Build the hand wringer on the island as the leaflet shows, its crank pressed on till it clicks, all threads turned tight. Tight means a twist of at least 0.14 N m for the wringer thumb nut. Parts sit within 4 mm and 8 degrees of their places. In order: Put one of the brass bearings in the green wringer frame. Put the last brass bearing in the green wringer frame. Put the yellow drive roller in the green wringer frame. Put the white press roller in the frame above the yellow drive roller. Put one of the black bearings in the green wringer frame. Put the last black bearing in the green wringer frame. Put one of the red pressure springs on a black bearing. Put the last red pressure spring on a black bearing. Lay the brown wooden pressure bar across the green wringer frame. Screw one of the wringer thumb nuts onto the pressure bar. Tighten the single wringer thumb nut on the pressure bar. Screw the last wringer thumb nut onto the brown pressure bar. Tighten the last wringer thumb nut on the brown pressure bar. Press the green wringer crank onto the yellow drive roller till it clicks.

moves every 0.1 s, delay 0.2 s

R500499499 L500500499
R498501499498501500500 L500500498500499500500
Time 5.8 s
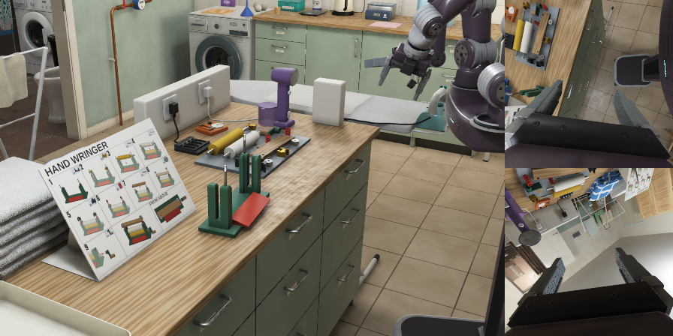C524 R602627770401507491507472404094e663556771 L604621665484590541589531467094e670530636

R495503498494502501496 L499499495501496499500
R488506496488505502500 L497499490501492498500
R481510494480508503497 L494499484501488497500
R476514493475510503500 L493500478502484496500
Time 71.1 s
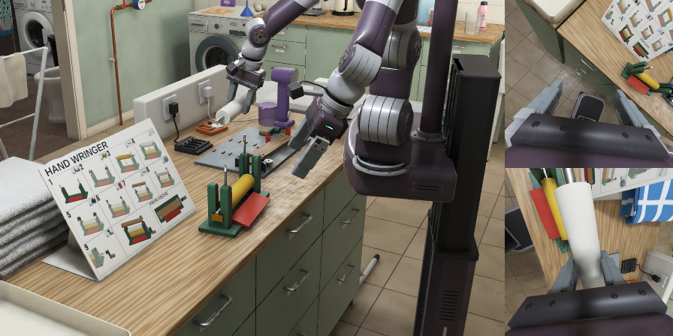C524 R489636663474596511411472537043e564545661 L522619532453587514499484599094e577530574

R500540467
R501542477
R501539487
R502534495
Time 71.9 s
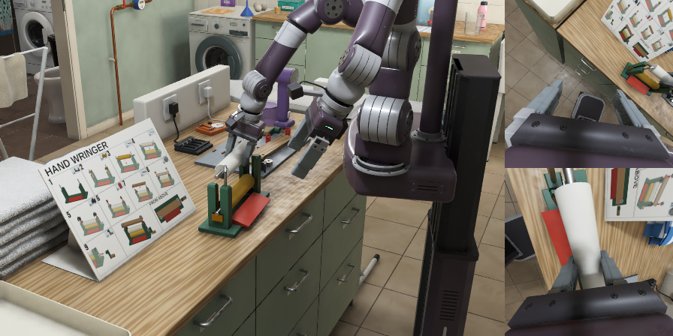C524 R489667644474596510411472535043e550560650 L522619532453587514499484599094e577530574

hold
hold
hold
hold
R501498501
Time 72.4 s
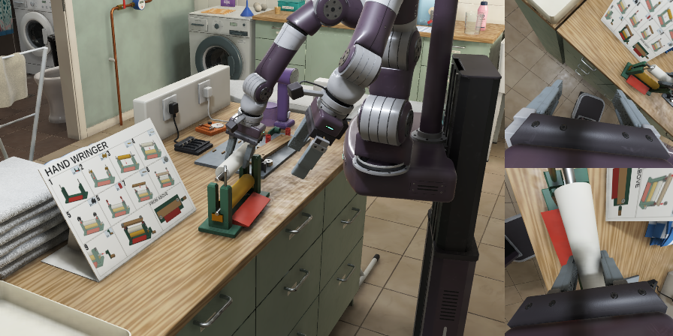C524 R489668643474596510411472535043e549561650 L522619532453587514499484599094e577530574

R501498502
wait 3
R501501500499500501500
R500505500
R500508501
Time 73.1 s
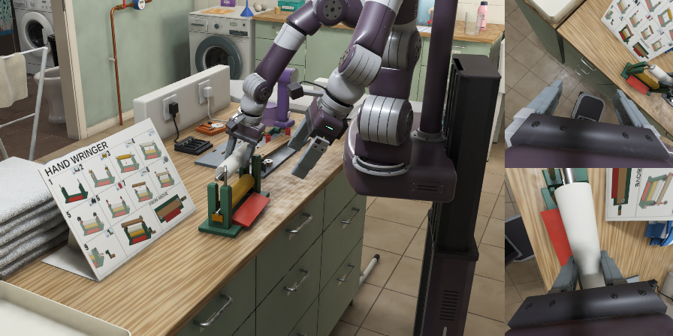C524 R489668644474596510411472535043e549561650 L522619532453587514499484599094e577530574

R500509501
R501510500
R502510500
R502510500
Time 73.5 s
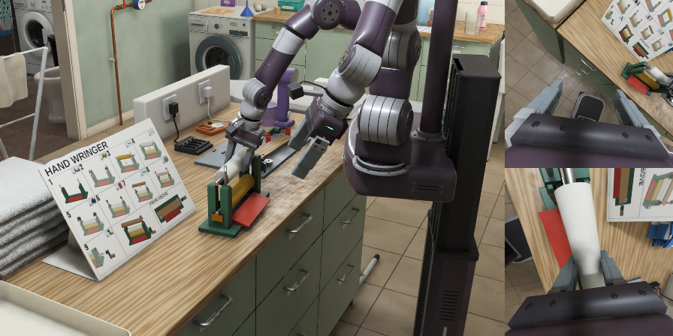C524 R488672644473596509411472535043e547564650 L522619532453587514499484599094e577530574

R501510500
R501510500
R501510500
R501509500
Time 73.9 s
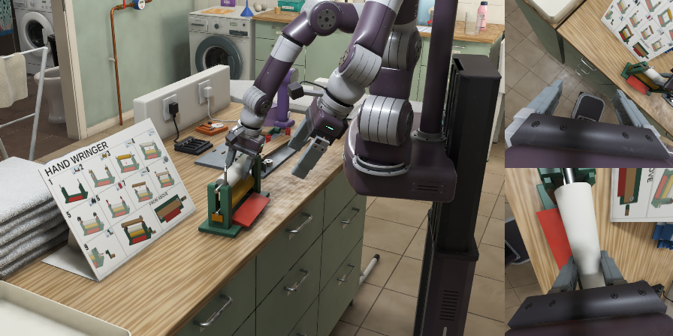C524 R489678644473596509411472535043e545568650 L522619532453587514499484599094e577530574

R501506500
R501502500
hold
hold
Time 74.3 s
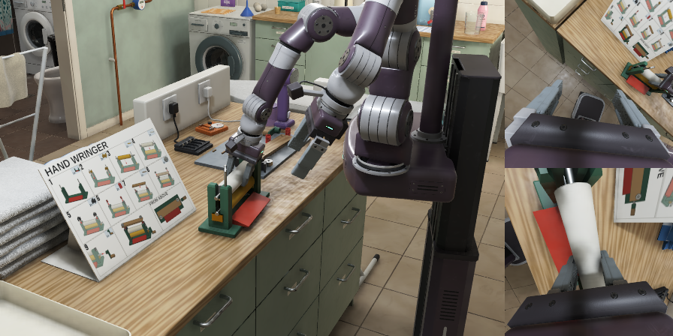C524 R488682644473596509411472536043e543571649 L522619532453587514499484599094e577530574

hold
hold
R501500501500500500515
hold
hold
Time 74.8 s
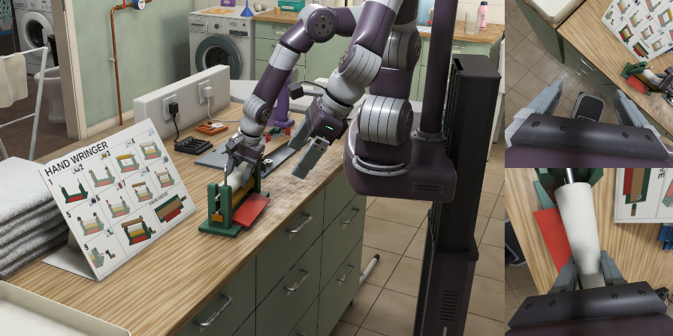C524 R488683643473596509411472536043e543571649 L522619532453587514499484599094e577530574

hold
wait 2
R501494501
R501486501
R501477501500497501500
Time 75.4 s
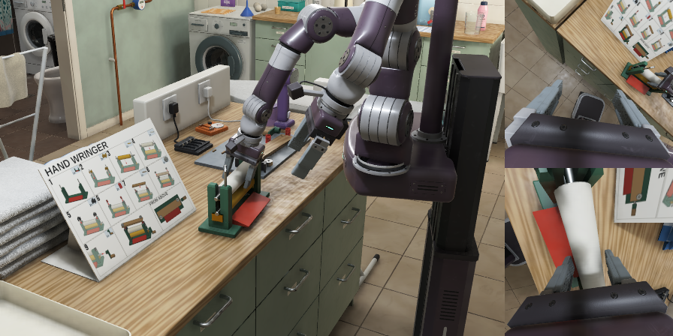C524 R488683644473596509411472536058e543572649 L522619532453587514499484599094e577530574

R501469502500494501500
R502467505502488501500
R502468507503482501500
R501470509505478501500
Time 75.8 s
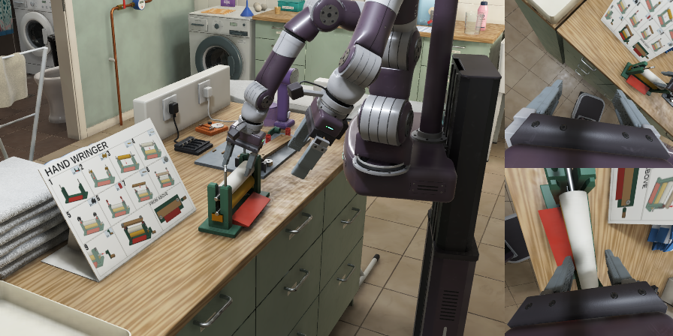C524 R489672644471595508409470529058e547565651 L522619532453587514499484599094e577530574

R501473510506476501500
R502474511507475501500
R502474511508476501500
R503475511509476500500
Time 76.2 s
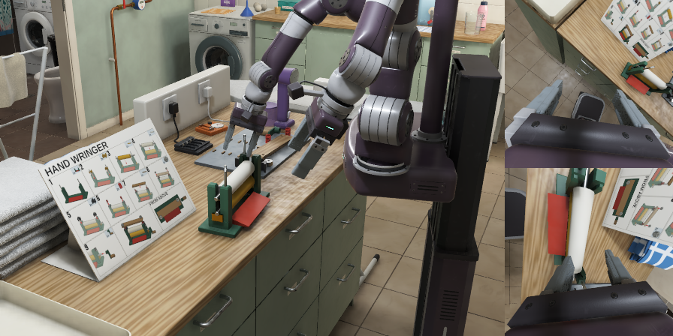C524 R489659648467594505406467495058e553555654 L522619532453587514499484599094e577530574

R504477512510476499500
R504480515510477498500
R505485518511477498500
R505492523511477497500
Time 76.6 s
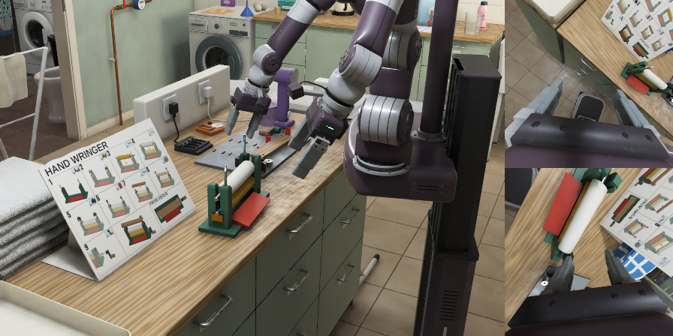C524 R491649653465593505414470458058e559548657 L522619532453587514499484599094e577530574

R506497526512478496500
R507499528512478495500
R507499528513478495497
R508500528513478494500
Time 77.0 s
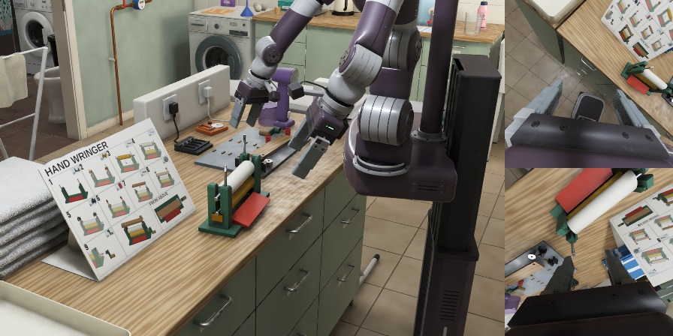C524 R493646663467594510433484427058e562544660 L522619532453587514499484599094e577530574

R508500528513478493500
R508503527513479491500
R507507525513479490500
R506512523513479490500
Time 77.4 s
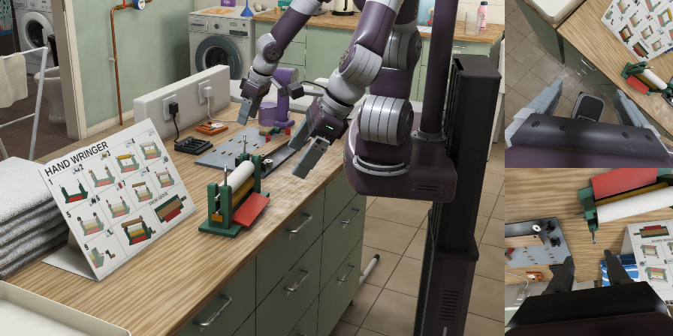C524 R496646675471594517461505408055e562543663 L522619532453587514499484599094e577530574

R506516522513479490500
R507518521512478488500
R507518520512478487500
R506519520512478486500
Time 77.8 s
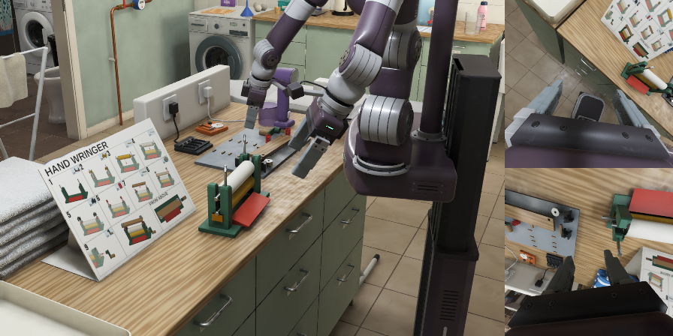C524 R499652685479594527494526404055e558546665 L522619532453587514499484599094e577530574

R506519520511477486500
R506519520510477485500
R507518520510477484500
R507519520509476484500
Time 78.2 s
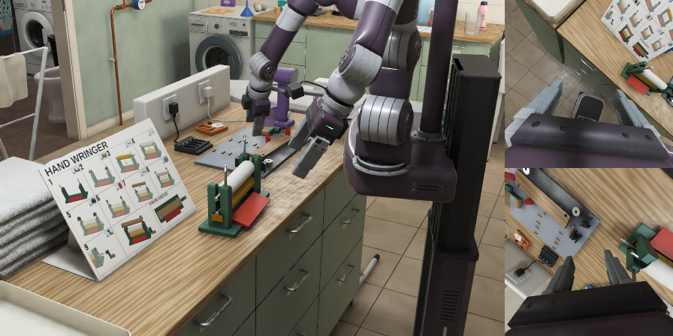C524 R501660693488593536533538414055e550551667 L522619532453587514499484599094e577530574

R506519520508476483500
R506519520508476482500
R506519520507475482500
R506518519505475482500
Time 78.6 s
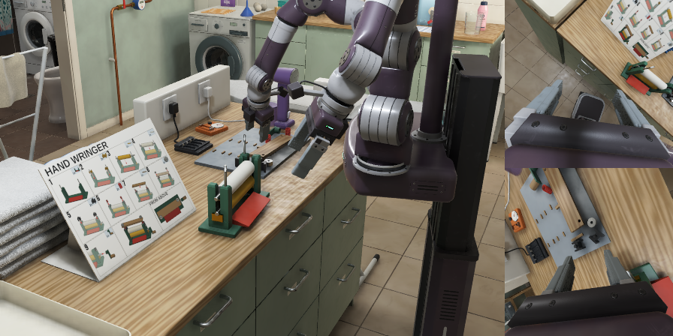C524 R504669702498589545570534437055e542558670 L522619532453587514499484599094e577530574

R506518518504475482500
R505517517503477484500
R505515515502479486500
R504511511502485489500
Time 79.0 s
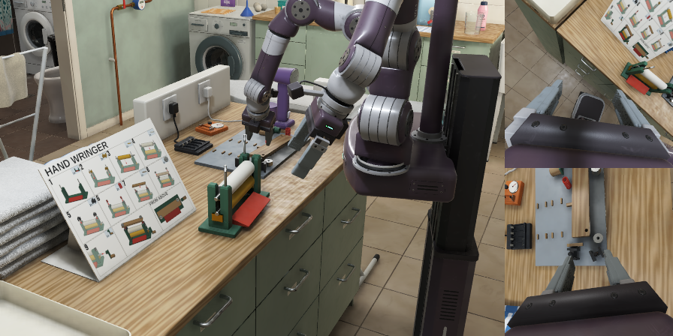C524 R507677710504586551594514470055e536565674 L522619532453587514499484599094e577530574

R503507507501491493500
hold
R500500500500498500500
R500499500
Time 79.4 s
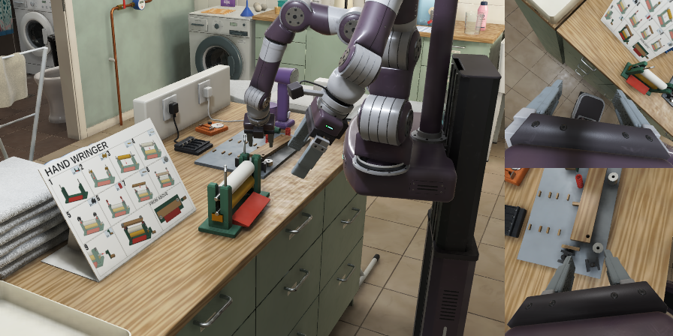C524 R508682715506584553599500489055e533570677 L522619532453587514499484599094e577530574

hold
hold
hold
R501503500
R501508499501501500500
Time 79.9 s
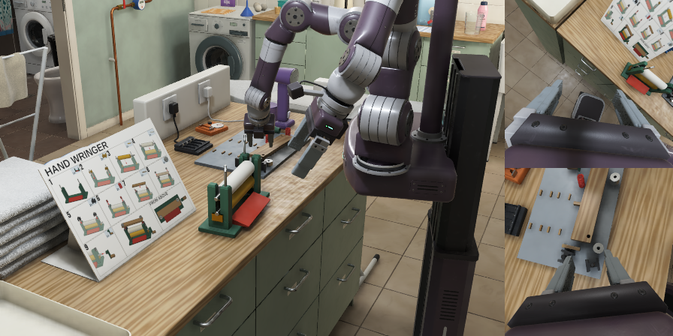C524 R508682715505584554599501490055e533570677 L522619532453587514499484599094e577530574

R502515499
R502522500
R501526500
R501526500
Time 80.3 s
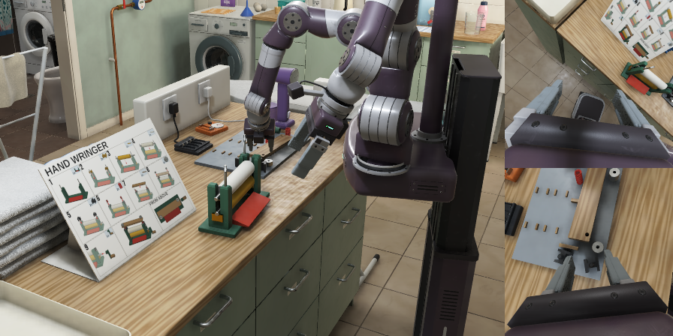C524 R508687715506584554599500489055e531574677 L522619532453587514499484599094e577530574

R501519500
R501512499
R501505499
hold
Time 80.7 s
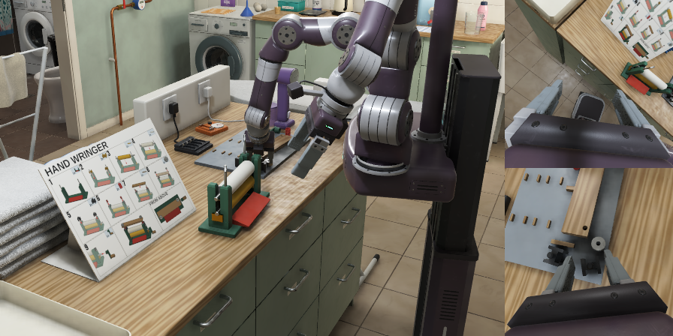C524 R508697715506584554599500489055e528583678 L522619532453587514499484599094e577530574

hold
R501499500500500500460
R501499500500500500460
R501499500500500500462
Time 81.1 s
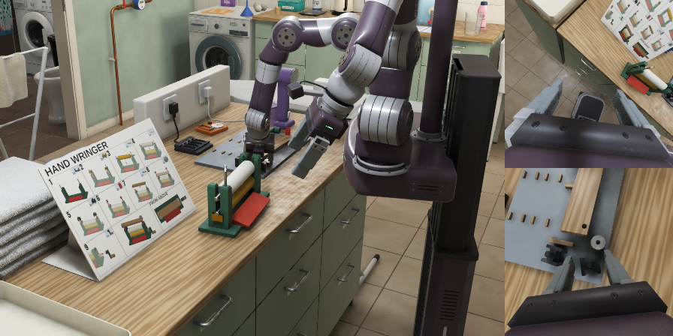C524 R508697714506584554599501489053e527584678 L522619532453587514499484599094e577530574

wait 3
R500495500
R500488500
R501478500
R502469499500500500500
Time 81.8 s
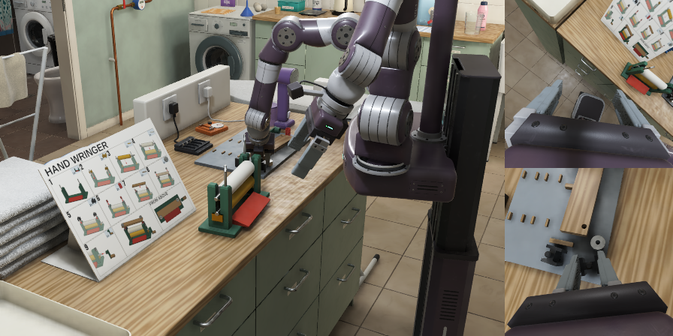C524 R508697715506584554599500489033e527584678 L522619532453587514499484599094e577530574

R500463496500498500500
R498460491500496500500
R495460482500492500500
R491459473500489499500
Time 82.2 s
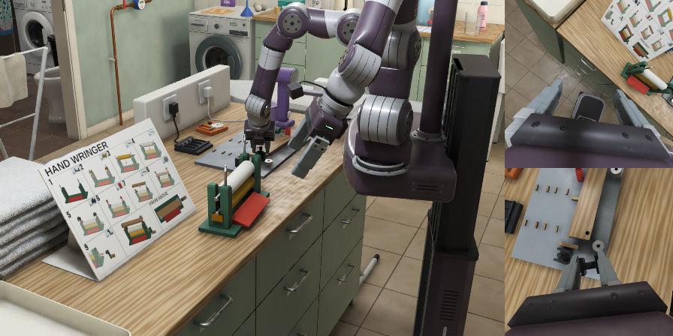C524 R507685714504584554600501491033e532573676 L522619532453587514499484599094e577530574

R489458465500486499500
R487457462500484500500
R487457461500483500500
R487457460500483499500
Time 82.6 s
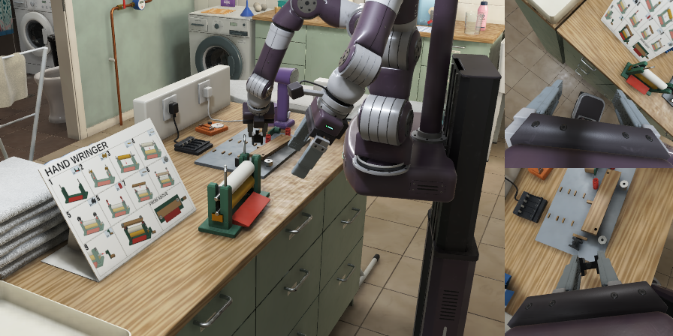C524 R504667703495584555600501507033e540558668 L522619532453587514499484599094e577530574

R487457460500483499500
R487457460499483500500
R486458460499483500500
R486459459500483500500
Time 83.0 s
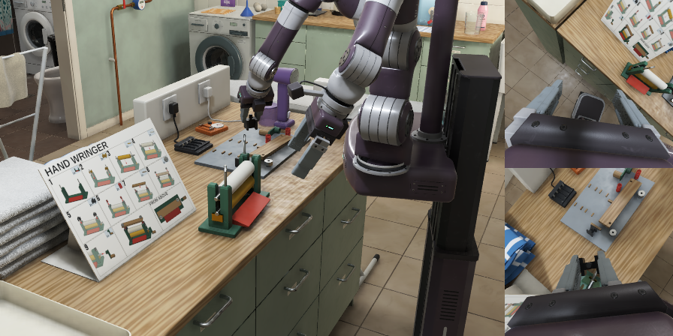C524 R498648685481583552595501532033e551546659 L522619532453587514499484599094e577530574

R485466455500482500500
R484475451499482500500
R483485447499482499500
R481494444499482500500
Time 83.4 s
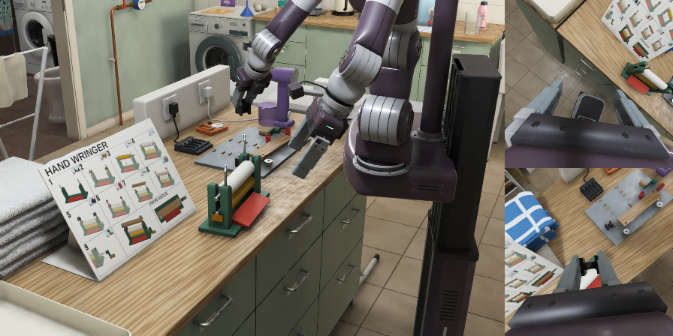C524 R492631667468583546583501555033e561539654 L522619532453587514499484599094e577530574

R481501442499483500500
R482506443499483500500
R484516447499482501500
R486526453499482501500
